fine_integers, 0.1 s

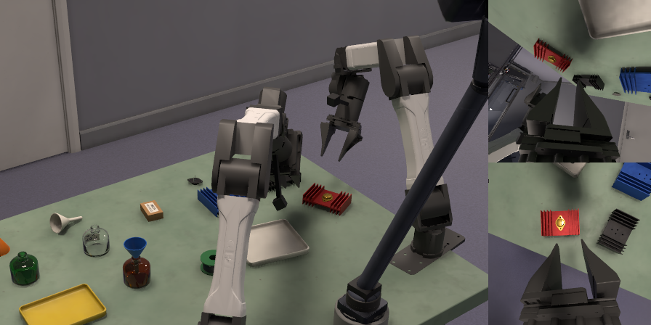R 364 -330 97, -15 54 -83, 91 40 10, 40. L 344 -170 90, 16 -65 -74, 85 48 -24, 28. Camera -668 960 1005, 62 -61 -50, -69 -72 2
36449,-33039,9677,-14101,-22435,-5438,4000,34368,-17050,8961,11913,22666,-7401,2779

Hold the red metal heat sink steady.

37387,-32550,8729,-14566,-21440,-5277,4000,33646,-20337,8026,13177,21704,-6568,2779
